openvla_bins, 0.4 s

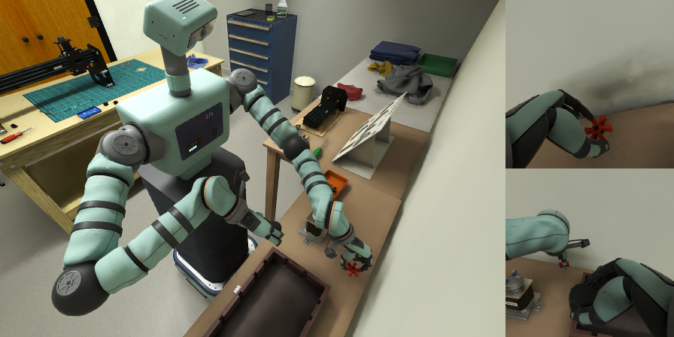R 55 161 624, 47 35 81, 60 55 -58, 34, tips 13 14 104, 18 62 105, 3 61 105. L 288 282 670, -1 85 53, -99 -8 10, 23, tips 13 -14 104, 13 -63 105, 5 -37 56. Base. Camera 1577, -1 -72 -69

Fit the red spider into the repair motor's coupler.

132 128 128 128 128 128 60 128 128 128 128 128 128 128 128 128 109 72 127 129 161 160 25 128 128 128 128 128 128 128 128 127 128 128 128
